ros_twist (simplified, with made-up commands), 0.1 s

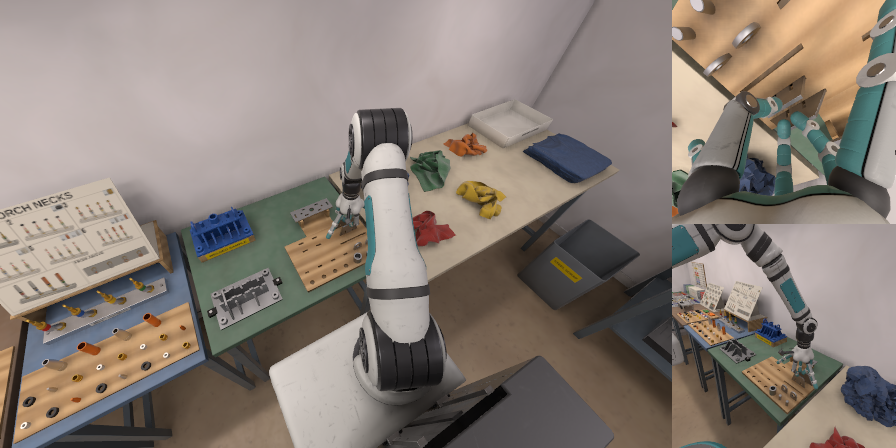R 584 -226 884, 0 0 -100, 100 1 0, 18, tips 0 -17 147, 113 -37 129, 10 14 147, -10 14 147, -113 -37 129. Base. Camera 9 149 1733, 54 -30 -79, -48 -88 0

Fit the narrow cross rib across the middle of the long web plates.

twist: {linear: {x: 0.003, y: 0.002, z: -0.053}, angular: {x: 0.00, y: 0.00, z: 0.00}}
gripper: {position: 0.019}
thumb: {thumb_x: 0.000, thumb_y: 0.000, thumb_z: 0.000}
index: {index_x: 0.000, index_y: 0.000, index_z: 0.000}
middle: {middle_x: 0.000, middle_y: 0.000, middle_z: 0.000}
ring: {ring_x: 0.000, ring_y: 0.000, ring_z: 0.000}
little: {little_x: 0.000, little_y: 0.000, little_z: 0.000}
cmd_vel: {linear: {x: 0.000, y: 0.000}, angular: {z: 0.00}}
